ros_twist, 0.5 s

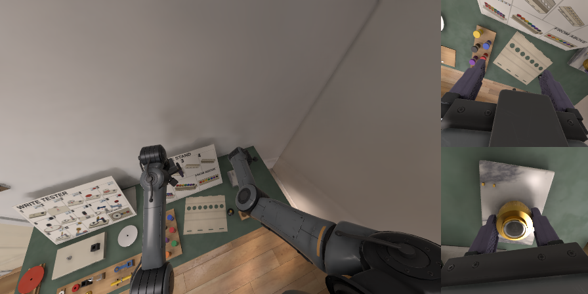R 494 -375 882, 0 -1 -100, -100 -9 0, 55. L 561 14 1158, 0 0 -100, 0 -100 0, 94. Base. Camera 221 -39 1793, 48 -31 -82, -54 -84 0

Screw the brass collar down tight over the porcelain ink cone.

right_twist: {linear: {x: 0.000, y: 0.000, z: 0.000}, angular: {x: 0.00, y: 0.00, z: 0.00}}
right_gripper: {position: 0.070}
left_twist: {linear: {x: 0.000, y: 0.000, z: 0.000}, angular: {x: 0.00, y: 0.00, z: 0.00}}
left_gripper: {position: 0.094}
cmd_vel: {linear: {x: 0.000, y: 0.000}, angular: {z: 0.000}}
